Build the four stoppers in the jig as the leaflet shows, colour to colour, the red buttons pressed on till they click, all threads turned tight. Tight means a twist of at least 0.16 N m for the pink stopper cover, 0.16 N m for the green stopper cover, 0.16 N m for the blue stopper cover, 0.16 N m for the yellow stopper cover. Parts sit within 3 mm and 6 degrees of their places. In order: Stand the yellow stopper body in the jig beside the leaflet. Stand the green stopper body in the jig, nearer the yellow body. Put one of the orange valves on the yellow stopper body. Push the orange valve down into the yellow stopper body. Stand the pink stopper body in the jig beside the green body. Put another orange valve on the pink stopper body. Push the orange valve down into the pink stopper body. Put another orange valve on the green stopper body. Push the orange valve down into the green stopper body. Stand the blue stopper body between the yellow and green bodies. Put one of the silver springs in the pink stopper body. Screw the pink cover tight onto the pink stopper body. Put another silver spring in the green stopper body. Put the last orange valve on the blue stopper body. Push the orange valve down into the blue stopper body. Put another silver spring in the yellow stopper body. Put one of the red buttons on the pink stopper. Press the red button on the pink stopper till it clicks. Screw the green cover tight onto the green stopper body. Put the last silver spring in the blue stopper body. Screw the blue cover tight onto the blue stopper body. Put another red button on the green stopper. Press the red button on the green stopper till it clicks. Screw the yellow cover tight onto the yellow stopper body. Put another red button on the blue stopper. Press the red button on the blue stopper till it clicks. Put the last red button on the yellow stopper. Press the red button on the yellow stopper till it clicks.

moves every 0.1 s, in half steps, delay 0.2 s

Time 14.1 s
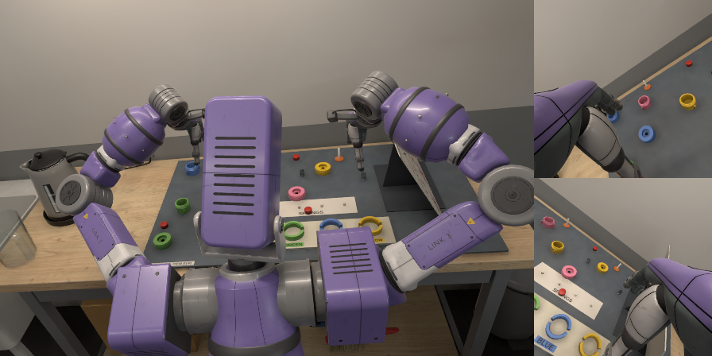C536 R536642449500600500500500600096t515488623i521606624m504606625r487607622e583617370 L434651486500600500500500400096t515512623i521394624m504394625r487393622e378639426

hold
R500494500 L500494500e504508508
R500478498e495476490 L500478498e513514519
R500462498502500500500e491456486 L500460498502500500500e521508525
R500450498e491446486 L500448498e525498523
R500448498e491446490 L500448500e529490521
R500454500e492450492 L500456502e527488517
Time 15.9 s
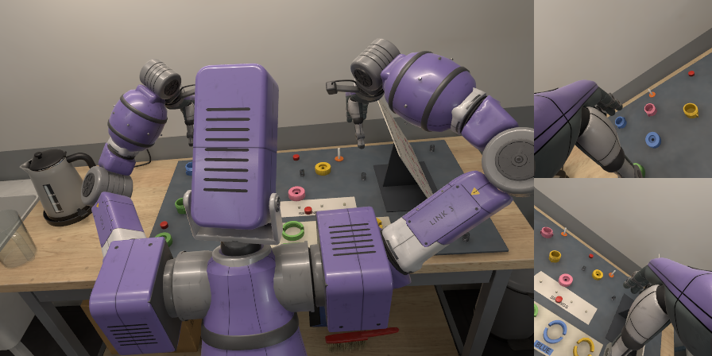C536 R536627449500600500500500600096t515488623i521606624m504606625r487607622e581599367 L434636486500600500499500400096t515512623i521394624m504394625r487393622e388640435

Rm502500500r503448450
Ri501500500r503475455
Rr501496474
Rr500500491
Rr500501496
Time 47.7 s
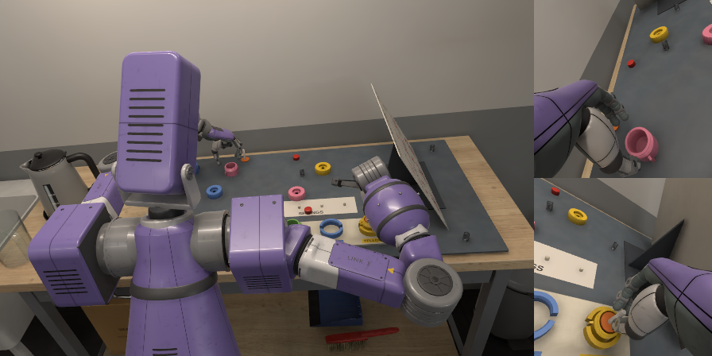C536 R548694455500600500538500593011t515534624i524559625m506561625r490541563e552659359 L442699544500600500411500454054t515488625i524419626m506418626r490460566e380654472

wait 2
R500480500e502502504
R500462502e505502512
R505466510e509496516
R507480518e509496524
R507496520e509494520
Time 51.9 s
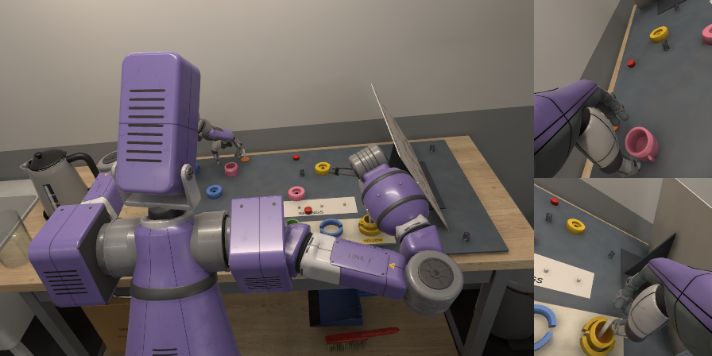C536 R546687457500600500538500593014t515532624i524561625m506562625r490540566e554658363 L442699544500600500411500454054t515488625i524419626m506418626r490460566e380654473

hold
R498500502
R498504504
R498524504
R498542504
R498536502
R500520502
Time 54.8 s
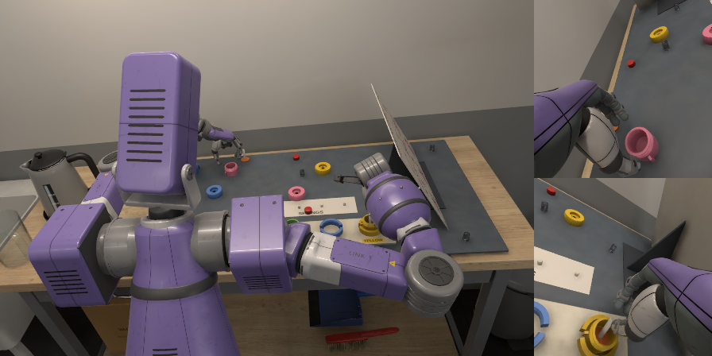C536 R549694459500600500538500593014t515532624i524561625m506562625r490540566e554658363 L442699544500600500411500454054t515488625i524419626m506418626r490460566e380654473

R488478493
R479484485e498508492
R483490487e498510494
hold
hold
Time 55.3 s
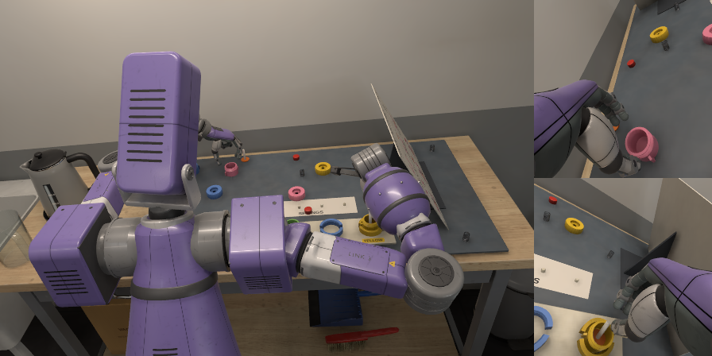C536 R548688458500600500538500593014t515532624i524561625m506562625r490540566e554658363 L442699544500600500411500454054t515488625i524419626m506418626r490460566e380654473

hold
R500502504
R500504506
R500524508
R500542506
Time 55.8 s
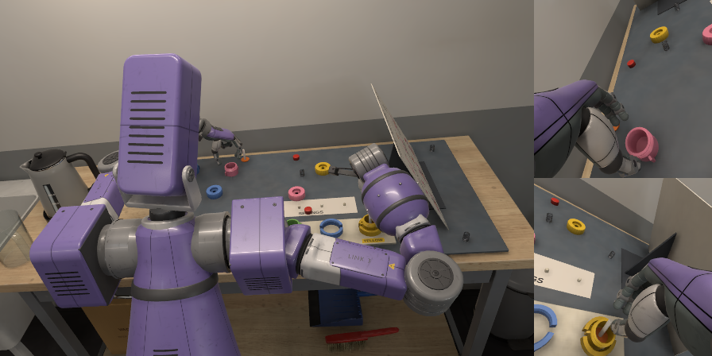C536 R546687457500600500538500593014t515532624i524561625m506562625r490540566e554659363 L442699544500600500411500454054t515488625i524419626m506418626r490460566e380654473

R500536504
R500518502
R504512502
R508510502
R510510501
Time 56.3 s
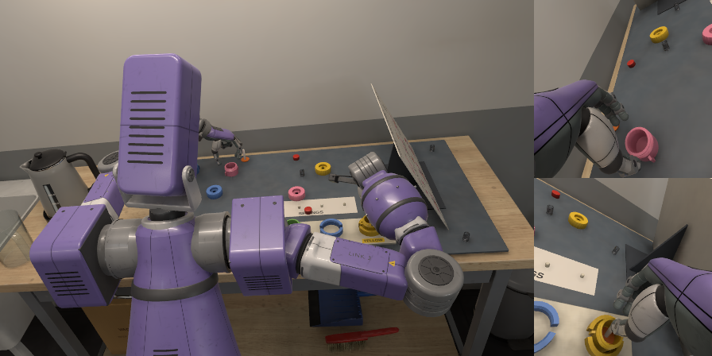C536 R546694459500600500538500593014t515532624i524561625m506562625r490540566e554658363 L442699544500600500411500454054t515488625i524419626m506418626r490460566e380654473

R510510501
R510510501
R508508504
R506504502
R502502500
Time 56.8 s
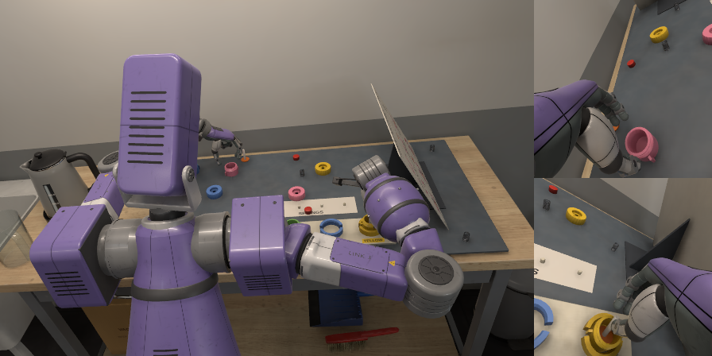C536 R549697459500600500538500593014t515532624i524561625m506562625r490540566e554658363 L442699544500600500411500454054t515488625i524419626m506418626r490460566e380654473

hold
hold
R500502500
R500504500
R500504500
hold
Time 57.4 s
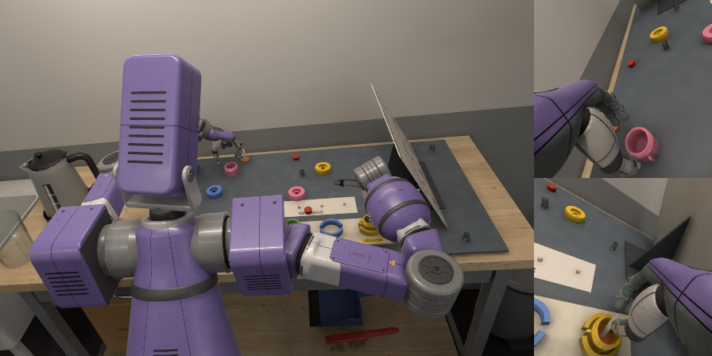C536 R550698459500600500538500593014t515532624i524561625m506562625r490540566e554658363 L442699544500600500411500454054t515488625i524419626m506418626r490460566e380654473

hold
R500488500e500506502
R500476500e500508506
R500472500
R500470500
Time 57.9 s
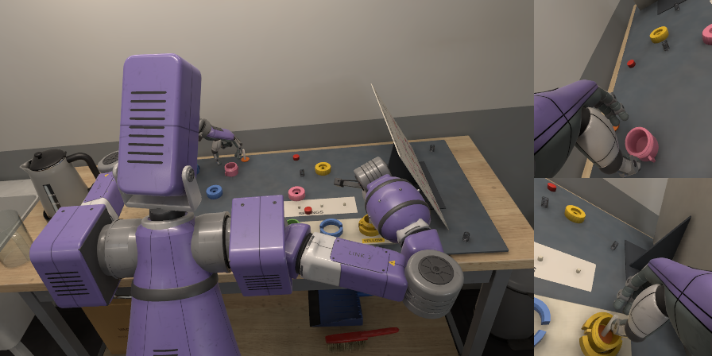C536 R550697459500600500538500593014t515532624i524561625m506562625r490540566e554658363 L442699544500600500411500454054t515488625i524419626m506418626r490460566e380654473

R500470500
R498470500
R488478493
R479484485
R483492487
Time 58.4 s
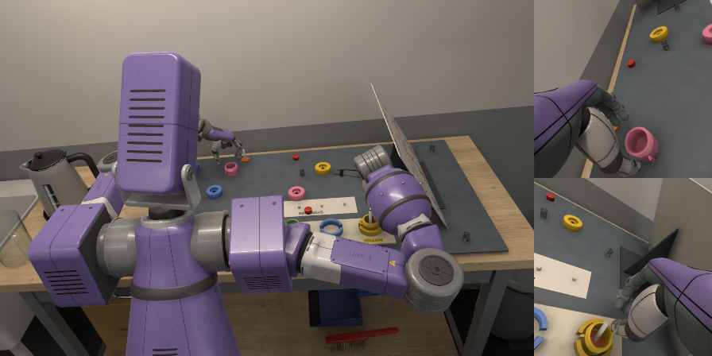C536 R549689459500600500538500593014t515532624i524561625m506562625r490540566e554658364 L442699544500600500411500454054t515488625i524419626m506418626r490460566e380654473

hold
hold
hold
hold
R511518517
R520534533
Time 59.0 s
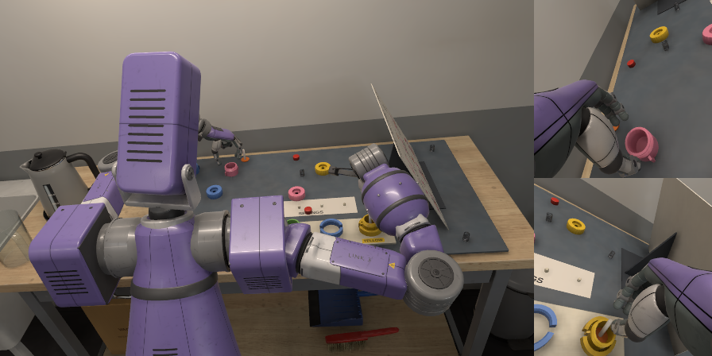C536 R546687457500600500538500593014t515532624i524561625m506562625r490540566e554658363 L442699544500600500411500454054t515488625i524419626m506418626r490460566e380654473

R518534529
R511526517
R504516506e500508506
R500508500e500506498
Re500500496
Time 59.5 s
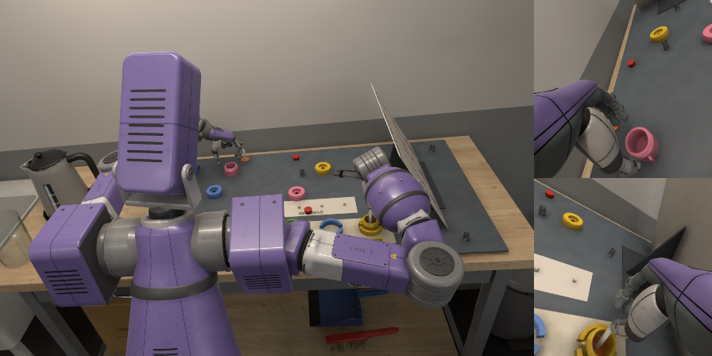C536 R550694463500600500538500593014t515532624i524561625m506562625r490540566e555657367 L442699544500600500411500454054t515488625i524419626m506418626r490460566e380654473

R500500500
hold
hold
hold
R500502500
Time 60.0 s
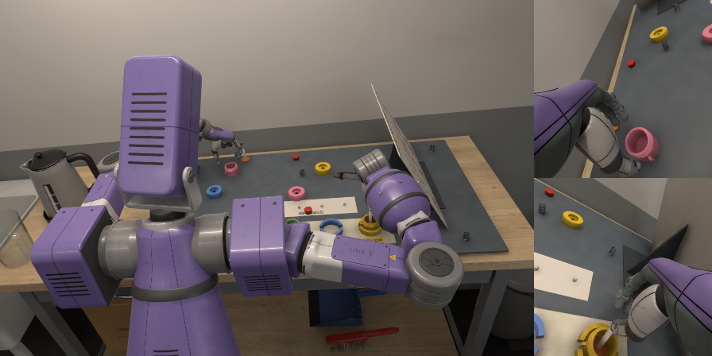C536 R550695463500600500538500593014t515532624i524561625m506562625r490540566e555657366 L442699544500600500411500454054t515488625i524419626m506418626r490460566e380654473

R500504500
R500506500
R500508500
R500508500
R500508500
R500500500
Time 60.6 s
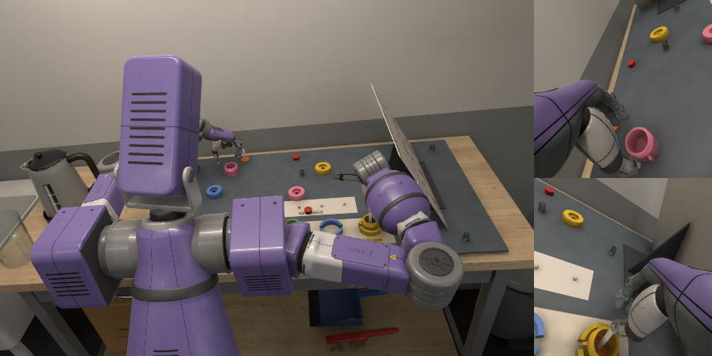C536 R550696463500600500538500593013t515533624i524561625m506562625r490540566e555657366 L442699544500600500411500454054t515488625i524419626m506418626r490460566e380655473

Rt500498501
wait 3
Rt500499500
hold
R502502498
R502502496
R500504494
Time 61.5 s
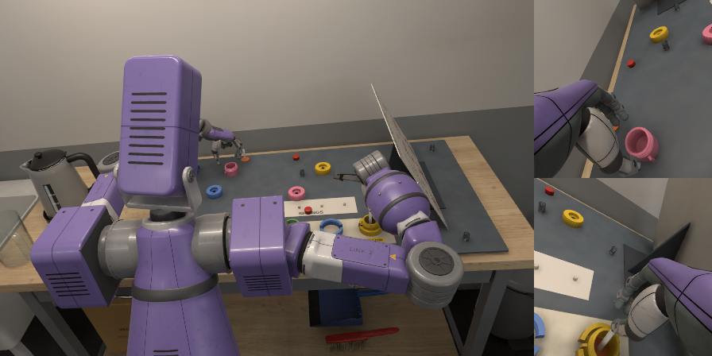C536 R550696463500600500538500593013t515533624i524561625m506562625r490540566e555657366 L442699544500600500411500454054t515488625i524419626m506418626r490460566e380655473

R500506494t499498500
R500506494t499497501
R500506494t499495501
R500506494
Rt498493502
